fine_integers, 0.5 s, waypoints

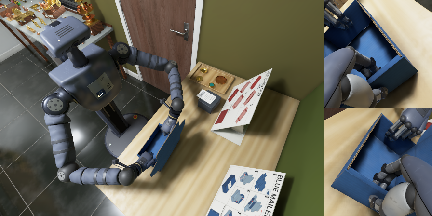R 511 -136 59, 0 8 -100, -8 99 8, 11, tips 16 36 122, 24 62 125, 6 62 124, -10 42 58, -21 41 53. L 489 89 43, 1 4 -100, 2 100 4, 3, tips 16 -36 124, 23 -55 123, 5 -54 123, -10 -43 56, -22 -42 51. Base. Camera 778 -205 969, -39 37 -84, 79 60 -9
51089,-13649,5942,-1268,31343,1310,1090,1559,3626,12192,2364,6205,12466,574,6227,12360,-1017,4187,5768,-2148,4096,5251,48872,8867,4286,298,31352,562,334,1575,-3592,12374,2315,-5485,12317,528,-5365,12277,-985,-4323,5569,-2171,-4176,5139,0,0,0

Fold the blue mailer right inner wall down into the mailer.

51210,-13808,5142,-1311,31119,5427,29,1877,5967,11176,2094,4557,11891,510,4926,11759,-1051,4264,5769,-2182,4197,5069,48875,8877,3683,119,31390,531,0,1379,-6692,10874,2057,-3990,11615,535,-4548,11853,-997,-4314,5586,-2082,-4079,5218,2,0,4
